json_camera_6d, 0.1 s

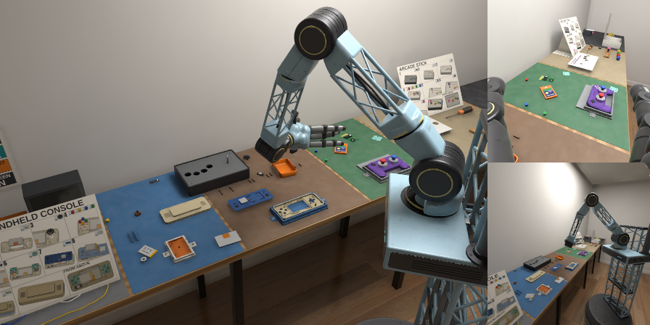R 279 -140 1689, 67 -32 67, 74 30 -60, 152, tips 0 -93 176, 30 124 158, 0 90 178, -30 124 158. Base. Camera 1115, -3 -84 -55
{"arm": {"position": [0.279, -0.140, 1.689], "rotation": [0.007, -0.898, -0.440, 0.741, 0.300, -0.600], "gripper": 0.152, "thumb": [0.000, -0.093, 0.176], "index": [0.030, 0.124, 0.158], "middle": [0.000, 0.090, 0.178], "ring": [-0.030, 0.124, 0.158]}, "base": [0.000, 0.000, 0.000]}

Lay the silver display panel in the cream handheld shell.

{"arm": {"position": [0.272, -0.116, 1.686], "rotation": [0.081, -0.919, -0.386, 0.709, 0.325, -0.626], "gripper": 0.149, "thumb": [0.000, -0.086, 0.176], "index": [0.030, 0.125, 0.157], "middle": [0.000, 0.083, 0.178], "ring": [-0.030, 0.125, 0.157]}, "base": [0.000, 0.000, 0.000]}
